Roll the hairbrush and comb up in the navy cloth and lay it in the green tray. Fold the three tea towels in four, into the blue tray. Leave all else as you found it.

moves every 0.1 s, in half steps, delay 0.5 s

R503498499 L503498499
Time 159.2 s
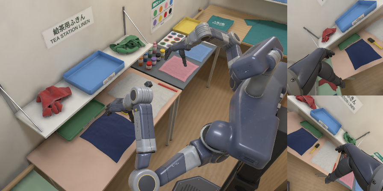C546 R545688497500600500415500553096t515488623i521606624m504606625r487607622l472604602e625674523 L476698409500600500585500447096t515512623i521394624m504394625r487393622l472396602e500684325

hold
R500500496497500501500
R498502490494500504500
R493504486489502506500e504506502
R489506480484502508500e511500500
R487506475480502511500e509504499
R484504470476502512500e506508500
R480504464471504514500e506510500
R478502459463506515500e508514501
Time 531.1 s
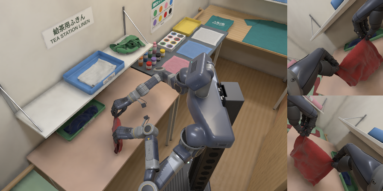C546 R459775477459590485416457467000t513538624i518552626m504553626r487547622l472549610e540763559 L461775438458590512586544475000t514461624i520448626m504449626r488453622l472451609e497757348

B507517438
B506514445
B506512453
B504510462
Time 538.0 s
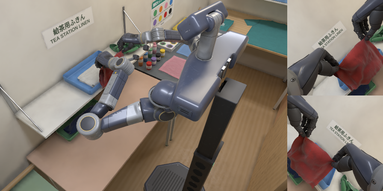C546 R466681519449584516417447518000t513538624i518552626m504553626r487547622l472549610e570683554 L444681486464585539552553433000t514461624i520448626m504449626r488453622l472451609e449678378

R457494530503502503500e480494496 L455496531503502503500
R457498530502502505500e479502493 L455498531505502504500
R457500530502502505500e477504493 L455500531503502503500
R457502532e478496495 L455502531503502503500
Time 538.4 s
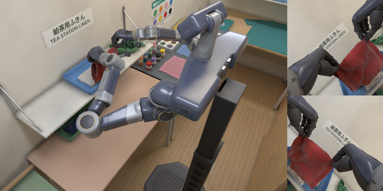C546 R456679526447582519420443519000t513538624i518552626m504553626r487547622l472549610e565682554 L434679493462582542548556433000t514461624i520448626m504449626r488453622l472451609e448677381

R457504532501500503500 L455504531
R457506532503500503500 L455506531501500503500
R457510532503500503500 L455508531501498503500
R457512530 L457510530503498503500e499500530
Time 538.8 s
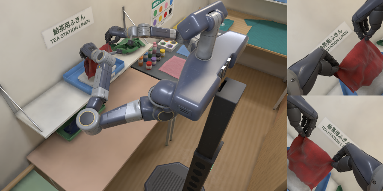C546 R447679532445581521421441519000t513538624i518552626m504553626r487547622l472549610e561681553 L424679500461581544546558433000t514461624i520448626m504449626r488453622l472451609e447677385

R457514530501500503500 L457512530503500503500
R458514528 L458514528
R461514527501500503500e474498489 L463516526501500503500
R467512523e478494491 L467514521
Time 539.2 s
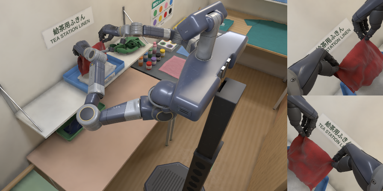C546 R436681540444580522422440518000t513538624i518552626m504553626r487547622l472549610e556681551 L413681508460580544545560434000t514460624i520448626m504449626r488453622l472451609e447678391

R478510517501500503500e482502491 L477510514
R487506510e488502493 L488506508501500503500
R497502503501502503500e491498496 L497502503
Re494500498 L501498498502500501500
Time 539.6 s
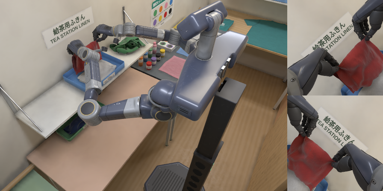C546 R426685547443579523423439518000t513538624i518552626m504553626r487547622l472549610e550681549 L404684515459579545544561434000t514461624i520448626m504449626r488453622l472451609e447678397

L503496497
hold
hold
hold
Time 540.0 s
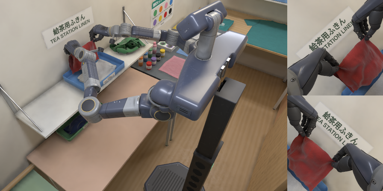C546 R422687550442578523424438518000t513538624i518552626m504553626r487547622l472549610e548681548 L400687517458578546543562434000t514460624i520448626m504449626r488453622l472451609e447678400

R503500499
hold
hold
R504498500
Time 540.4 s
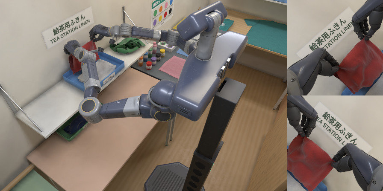C546 R422686550442578524424438518000t513538624i518552626m504553626r487547622l472549610e548681548 L400686517458578546543562435000t514461624i520448626m504449626r488453622l472451609e447679400

hold
hold
hold
R503506499 L502506501501500503500
R502514501501498503500 L501516503503500503500
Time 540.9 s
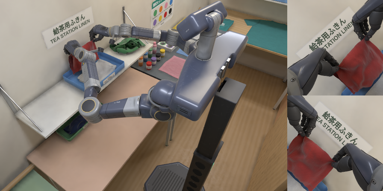C546 R422687550442578524424438518000t513538624i518552626m504553626r487547622l472549610e548681548 L400686517458578546543562435000t514460624i520448626m504449626r488453622l472451609e447679400

R501524503504498506500 L502526505504500506500
R504530502505500509500 L505532504505500509500
R511528494501500503500 L512528496502500501500
R521520487496500494500 L519520486496500494500
R527512483494500489500 L525512480493500491500e496486488
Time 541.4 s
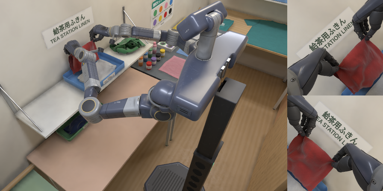C546 R422688550442578524424438518000t513538624i518552626m504553626r487547622l472549610e548683548 L400687518457577547543563435000t514461624i520448626m504449626r488453622l472451609e447681400

R530510480492500488500 L531512478492500488500e495482485
R529510477492500488500 L529512477490500487500
R527514481492500488500 L527514481490500487500
R527516483490500487500 L525516482490500487500
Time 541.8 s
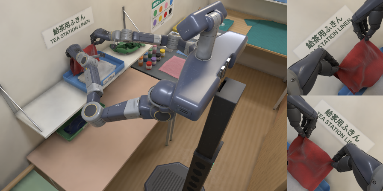C546 R423694550440576524425436516000t512538624i518552626m504553626r487547622l472549610e550689547 L400694518456576548542565436000t514461624i520448626m504449626r488453622l472451609e449687399

R527518483490500487500e506486507 L525520482490500487500
R525518482491500485500e502486505 L525518482492500488500
R526520485491500485500e503492503 L525518482491500485500
R526518485491500485500 L525520482489500485500
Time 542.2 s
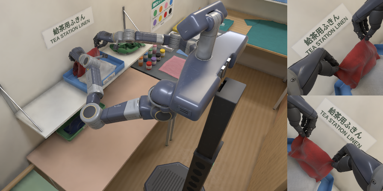C546 R430697545448583519419444520000t513538624i518552626m504552626r487547622l472549610e553687548 L407697513463583542548556432000t514460624i520448626m504449626r488453622l472451609e448684396

R526520485491500485500 L524520484489500485500
R524522484489500485500 L524520484489500485500
R523522486489500485500 L523522486489500485500
R523522486489500485500 L523522486491500485500
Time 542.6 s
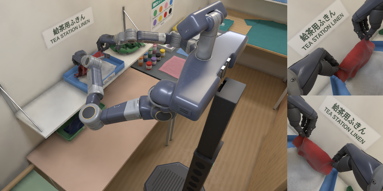C546 R435702542456589513415454524000t513538624i518552626m504552626r487547622l472549610e555685550 L412702510471588537552547429000t514460624i520448626m504449626r488453622l472451609e448683394

R523522486489500485500 L523522486489500485500e499496502
R521522485489500485500 L522522483489500485500e498492504
R521520485490500483500 L521522485489500485500e498494504
R521522485490498483500 L521522485489500485500
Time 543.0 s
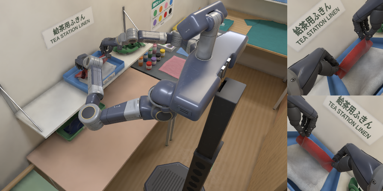C546 R441707538467594505410467527000t513538624i518552626m504552626r487547622l472549610e556685550 L418707506483594528557533425000t514460624i520448626m504449626r488453622l472451609e447682393

R521522485491498485500 L521522485489500485500
R521520487490500487500 L520520489491500485500
R517516490492500488500 L517518490492500488500
R514512493493500491500 L512512492493500491500
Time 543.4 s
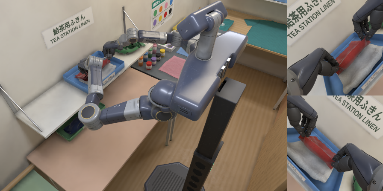C546 R445712535477597498407479529000t513538624i518552626m504552626r487547622l472549610e556685550 L422712503493597522560522423000t514460624i520448626m504449626r488453622l472451609e447681393

R509508495497500492500 L509508495496500494500
R505504498e496492500 L506504496497500497500
R503500497
hold
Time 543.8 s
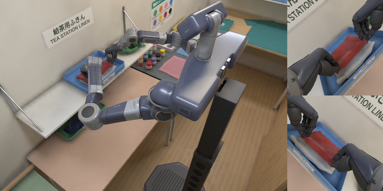C546 R449717532488599491405491530000t513538624i518552626m504552626r487547622l472549610e555685550 L426717500504599514562509422000t514460624i520448626m504449626r488453622l472451609e447681394

hold
R503498499t506529487m501491496 Lt504472487
R503496499t505519492i502491496m501498498r500506501l499505501 L502496496t503482492i500510496m500502498r499494500l499494501
R503494499t503500498i502509500m500510499r499516501l498516501 L502494496t502502499i501492501m500489500r499485501l498486501
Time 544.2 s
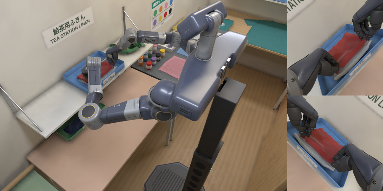C546 R451719532492599489405496530000t513538624i518552626m504552626r487547622l472549610e555684550 L428719499508599511562504422000t514460624i520448626m504449626r488453622l472451609e447682394

R503494497t502486500i502518500m500514500r499523500l499525500 L503494497t501516500i501483499m500483500r500477500l500480500
R503494497t501481501i500518500m500514500r500517499l501517499 L504494500t501520501i501482500m501486499r500481500
R503494497t500484501m500511500r501510499l502507499 L503494499t500516501i500486499m500489500r501490499
Rt500494500m500506500l501502499 Lt500506500i500494499r501496499l501494499
Ri500501500 Li500499499l501496500
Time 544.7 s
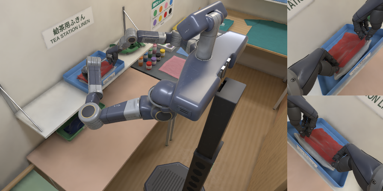C546 R451719532492599489405496530000t514540624i520554626m504556625r487554623l471556611e555684550 L428719499508599511562504422000t514460623i520446626m504446625r487447622l471445610e447681394

hold
hold
hold
R508488497499500502500 L509486495501500503500
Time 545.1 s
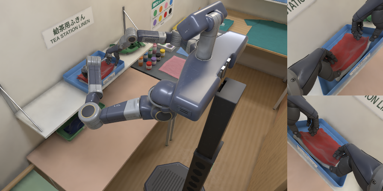C546 R451718531492599489405496530034t515522624i521572626m504571625r487571622l472572610e555684550 L428718499508599511562504422034t515478624i521428625m504429625r488429622l472429609e447681394

R515474495500502504500 L513472488502500505500
R525458493506504507500 L518458482505498509500e498480480
R529448493508504508500 L521448476507496509500
R533444494509506510500 L521444470505494513500
R536446496511510511500e523474512 L518444466505492515500
